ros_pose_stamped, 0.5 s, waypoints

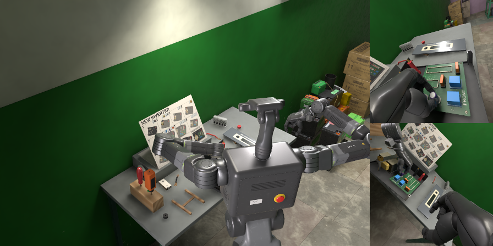R 372 -352 270, 0 0 -100, 71 71 0, 23, tips 15 21 124, 15 73 126, 7 43 74, -10 40 66, -21 40 59. L 419 -25 61, -5 -24 -97, -93 36 -4, 2, tips 16 -35 123, 15 -61 126, 6 -45 63, -10 -43 56, -22 -41 51. Base. Camera -972 499 1375, 80 -16 -57, -20 -98 -1
right_pose: {position: {x: 0.3721, y: -0.3516, z: 0.2701}, orientation: {x: 0.382, y: 0.924, z: -0.001, w: 0.002}}
right_gripper: {position: 0.0225}
right_thumb: {thumb_x: 0.0149, thumb_y: 0.0208, thumb_z: 0.1243}
right_index: {index_x: 0.0153, index_y: 0.0731, index_z: 0.1255}
right_middle: {middle_x: 0.0065, middle_y: 0.0435, middle_z: 0.0741}
right_ring: {ring_x: -0.0096, ring_y: 0.0403, ring_z: 0.0663}
right_little: {little_x: -0.0213, little_y: 0.0395, little_z: 0.0591}
left_pose: {position: {x: 0.4192, y: -0.0247, z: 0.0606}, orientation: {x: 0.559, y: -0.820, z: 0.088, w: 0.090}}
left_gripper: {position: 0.0025}
left_thumb: {thumb_x: 0.0161, thumb_y: -0.0352, thumb_z: 0.1234}
left_index: {index_x: 0.0154, index_y: -0.0606, index_z: 0.1257}
left_middle: {middle_x: 0.0065, middle_y: -0.0447, middle_z: 0.0626}
left_ring: {ring_x: -0.0099, ring_y: -0.0433, ring_z: 0.0560}
left_little: {little_x: -0.0217, little_y: -0.0414, little_z: 0.0510}
base: {forward: 0.0000, left: 0.0000, turn_left: 0.000}

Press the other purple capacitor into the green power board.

right_pose: {position: {x: 0.3724, y: -0.3517, z: 0.2699}, orientation: {x: 0.382, y: 0.924, z: -0.001, w: 0.003}}
right_gripper: {position: 0.0218}
right_thumb: {thumb_x: 0.0147, thumb_y: 0.0212, thumb_z: 0.1240}
right_index: {index_x: 0.0148, index_y: 0.0727, index_z: 0.1255}
right_middle: {middle_x: 0.0065, middle_y: 0.0435, middle_z: 0.0742}
right_ring: {ring_x: -0.0096, ring_y: 0.0403, ring_z: 0.0659}
right_little: {little_x: -0.0207, little_y: 0.0393, little_z: 0.0585}
left_pose: {position: {x: 0.4192, y: -0.0247, z: 0.0546}, orientation: {x: 0.557, y: -0.822, z: 0.080, w: 0.092}}
left_gripper: {position: 0.0000}
left_thumb: {thumb_x: 0.0181, thumb_y: -0.0572, thumb_z: 0.1144}
left_index: {index_x: 0.0204, index_y: -0.0346, index_z: 0.1147}
left_middle: {middle_x: 0.0064, middle_y: -0.0447, middle_z: 0.0625}
left_ring: {ring_x: -0.0104, ring_y: -0.0428, ring_z: 0.0560}
left_little: {little_x: -0.0212, little_y: -0.0408, little_z: 0.0512}
base: {forward: -0.0001, left: 0.0000, turn_left: 0.000}
